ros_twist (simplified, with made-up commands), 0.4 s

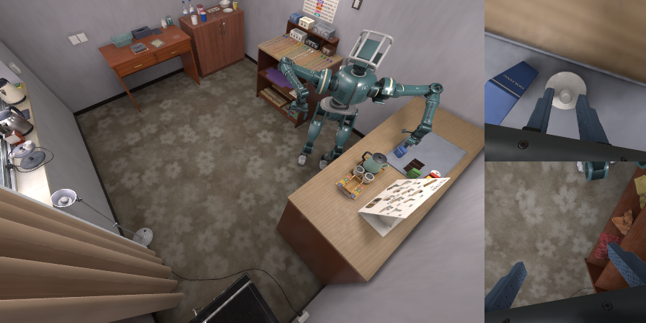R 325 -342 204, 0 0 -100, 0 100 0, 110. L 259 504 42, 1 0 -100, -85 53 0, 31. Base. Camera 1501 -378 1298, -51 -18 -84, -30 95 -3

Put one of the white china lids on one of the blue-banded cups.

right_twist: {linear: {x: 0.000, y: 0.000, z: 0.000}, angular: {x: 0.00, y: 0.00, z: 0.00}}
right_gripper: {position: 0.110}
left_twist: {linear: {x: 0.001, y: 0.000, z: -0.016}, angular: {x: 0.00, y: 0.00, z: 0.00}}
left_gripper: {position: 0.031}
cmd_vel: {linear: {x: 0.000, y: 0.000}, angular: {z: 0.000}}
